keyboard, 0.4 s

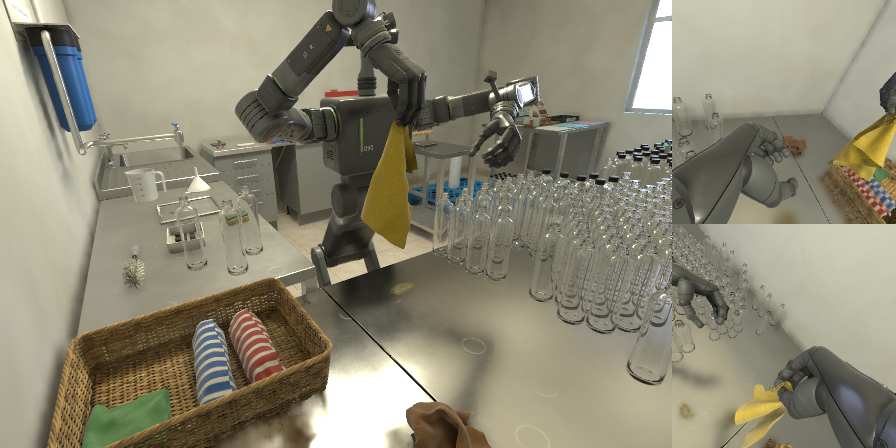R 134 81 747, 0 99 14, 80 8 -59, 0, tips 14 47 120, 23 56 125, 3 56 125, -13 51 122, -27 53 109. L 341 184 860, -74 61 -29, -37 -1 93, 31, tips 15 -24 124, 21 -70 125, 4 -70 125, -12 -71 121, -27 -72 110. Base. Camera 604, -2 38 93, 100 4 0

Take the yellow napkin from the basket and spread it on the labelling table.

R> d1 f7 w1 q8 l1 L> a36 r4 s20 k5 j11
